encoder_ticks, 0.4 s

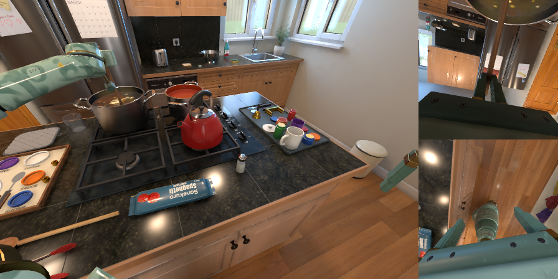R joints 134 59 -117 114 -105 109 -145, 411 -296 240, 0 0 -100, -35 -94 0, 110. L joints 108 76 -93 90 37 -69 -87, 592 631 380, 74 66 -13, -67 74 0, 11. Torso joints 372. Base. Head 21 39. Camera 134 31 506, 73 27 -63, 35 -94 0
3574,2723,716,3340,856,3284,397,110,3282,2908,985,3074,2469,1259,1062,11,372,0,0,2048,2283,2492

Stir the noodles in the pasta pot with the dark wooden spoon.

3578,2723,717,3341,856,3287,396,110,3282,2790,950,2811,2446,1435,984,0,371,0,0,2048,2283,2492
